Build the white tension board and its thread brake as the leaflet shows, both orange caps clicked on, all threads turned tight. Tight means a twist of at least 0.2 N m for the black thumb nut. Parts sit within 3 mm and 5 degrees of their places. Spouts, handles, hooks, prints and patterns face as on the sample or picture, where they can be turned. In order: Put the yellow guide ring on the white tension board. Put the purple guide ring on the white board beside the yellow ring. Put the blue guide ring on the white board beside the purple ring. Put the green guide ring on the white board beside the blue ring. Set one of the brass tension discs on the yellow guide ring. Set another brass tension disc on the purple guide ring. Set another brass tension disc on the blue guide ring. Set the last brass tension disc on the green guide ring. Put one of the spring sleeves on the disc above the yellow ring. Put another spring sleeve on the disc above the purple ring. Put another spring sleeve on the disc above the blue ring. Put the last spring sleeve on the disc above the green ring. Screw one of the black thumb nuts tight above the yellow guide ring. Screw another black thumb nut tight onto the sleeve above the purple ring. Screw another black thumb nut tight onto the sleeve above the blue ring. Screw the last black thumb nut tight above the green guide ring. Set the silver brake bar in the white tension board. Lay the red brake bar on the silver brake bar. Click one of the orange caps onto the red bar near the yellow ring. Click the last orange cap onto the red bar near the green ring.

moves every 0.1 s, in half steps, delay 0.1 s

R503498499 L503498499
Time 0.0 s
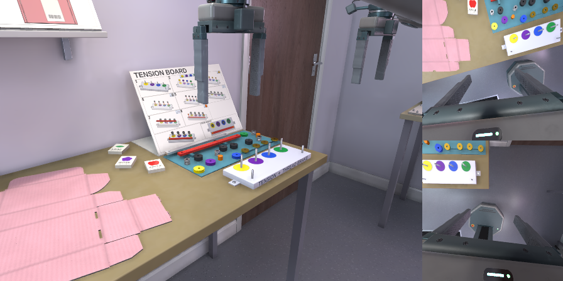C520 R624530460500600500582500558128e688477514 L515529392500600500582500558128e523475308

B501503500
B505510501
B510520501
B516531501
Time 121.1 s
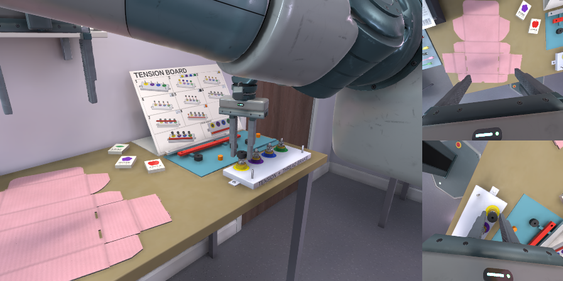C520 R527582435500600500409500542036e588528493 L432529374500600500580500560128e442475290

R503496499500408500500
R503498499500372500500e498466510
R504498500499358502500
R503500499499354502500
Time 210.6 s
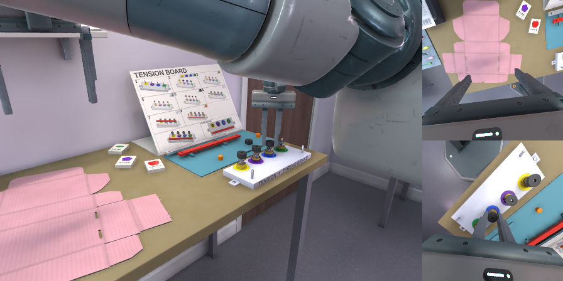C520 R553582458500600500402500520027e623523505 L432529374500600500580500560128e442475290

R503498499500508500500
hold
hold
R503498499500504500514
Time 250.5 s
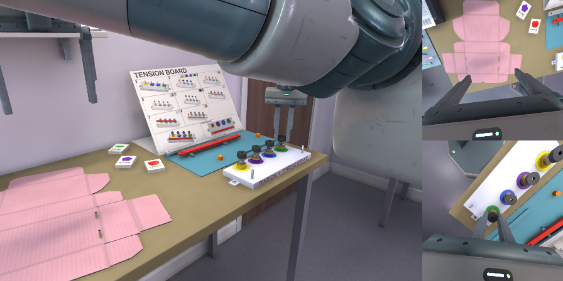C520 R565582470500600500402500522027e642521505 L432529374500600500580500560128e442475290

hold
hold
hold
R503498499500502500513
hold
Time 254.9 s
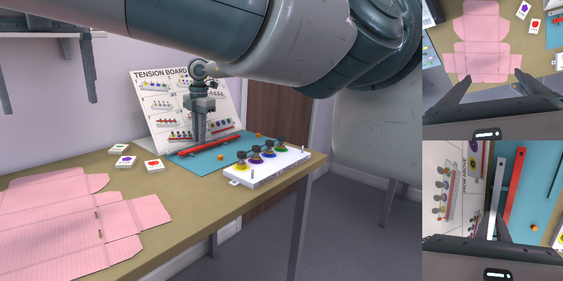C520 R494591486500600500567500425018e579517491 L432529374500600500580500560128e442475290

R503496499
R503484499
R505468498
R511436494
R523412485
R547406467500498500500
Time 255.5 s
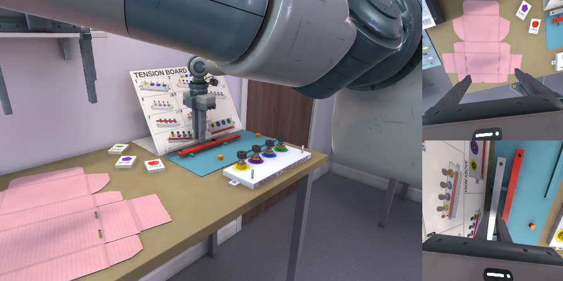C520 R495586486500600500567500425018e581513492 L432529374500600500580500560128e442475290

R574418447
R598444431
R609466422
R615484418
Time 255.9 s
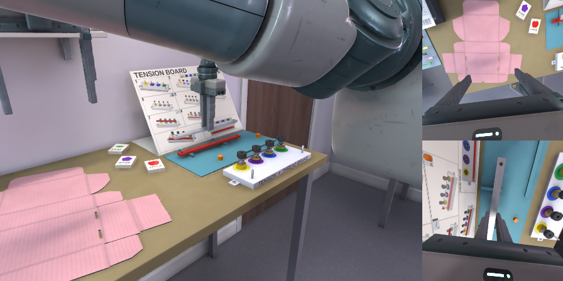C520 R506573478499600501567501426018e591508498 L432529374500600500580500560128e442475290

R616494416
R619500415
R619500415498498499500
R619500415
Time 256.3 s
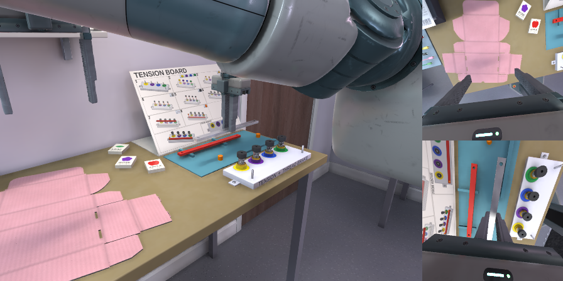C520 R525572464499600501567501426018e602509503 L432529374500600500580500560128e442475290

R617502414
R616506416
R616514416
R607526423
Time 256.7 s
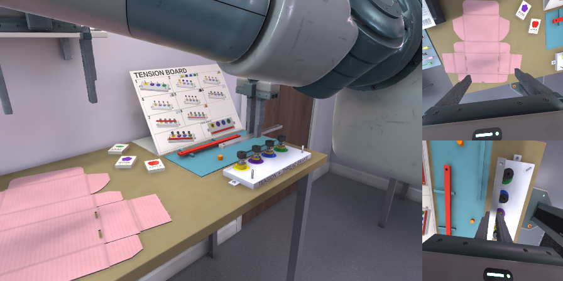C520 R541572452499600501568501427018e608510504 L432529374500600500580500560128e442475290

R593540433e523534500
R562546456499498497500
R535544475
R513530490
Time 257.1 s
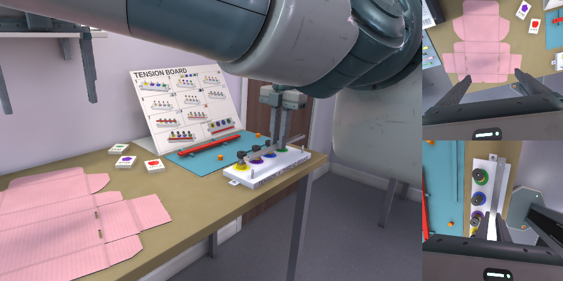C520 R557579441499600501568501427018e613517504 L432529374500600500580500560128e442475290

hold
hold
hold
hold
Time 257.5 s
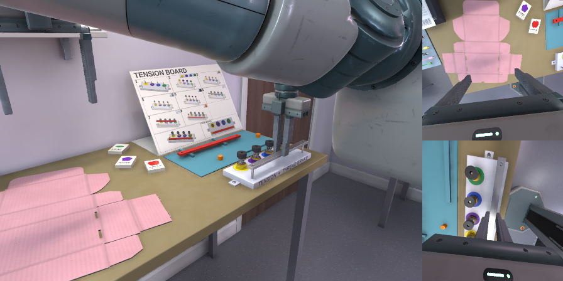C520 R558582440500600500569500427018e613518504 L432529374500600500580500560128e442475290

R503502499
R501508498
R501514498
R501520498
R503526499
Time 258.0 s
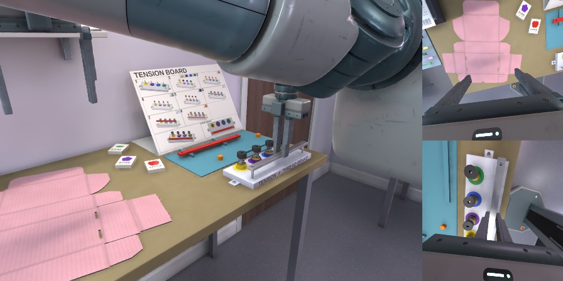C520 R558583440500600500568500427018e613520504 L432529374500600500580500560128e442475290

R503532499
R503530499
R503522499
R503512499
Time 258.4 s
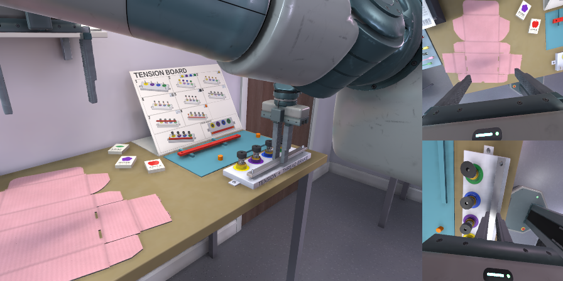C520 R558589440500600500569500427018e614523503 L432529374500600500580500560128e442475290

hold
hold
R502500501
hold
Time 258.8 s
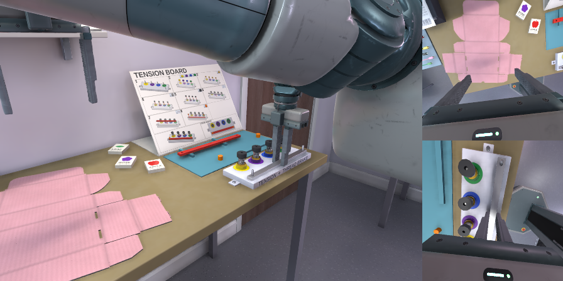C520 R558590440500600500569500427018e614524503 L432529374500600500580500560128e442475290

hold
R503500499500502500511
hold
hold
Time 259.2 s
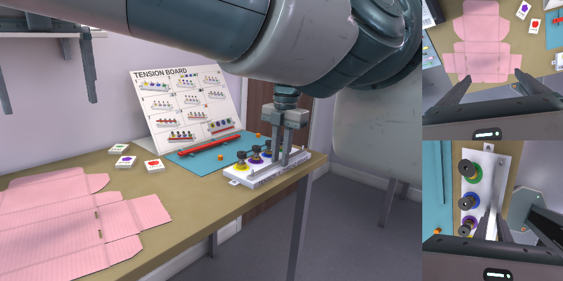C520 R558590440500600500568500427029e614524503 L432529374500600500580500560128e442475290

hold
R502490501
R502476501
R499450504
R493422508
